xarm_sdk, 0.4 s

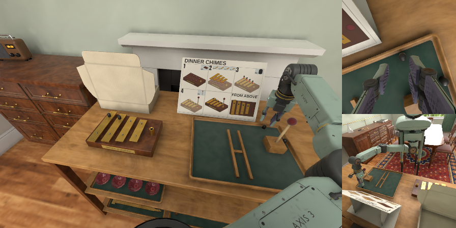R 668 -527 75, 13 -10 -99, -62 -79 0, 31. Base. Camera 240 -11 532, 75 -10 -65, -13 -99 0
arm.set_servo_cartesian([668.3, -527.4, 75.4, -179.8, -9.6, -38.3])
arm.set_gripper_position(220)
base.move(0.0, 0.0, 0.0)

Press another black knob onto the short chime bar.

arm.set_servo_cartesian([668.2, -535.3, 58.6, -180.1, -10.1, -38.1])
base.move(-0.1, -0.1, 0.0)
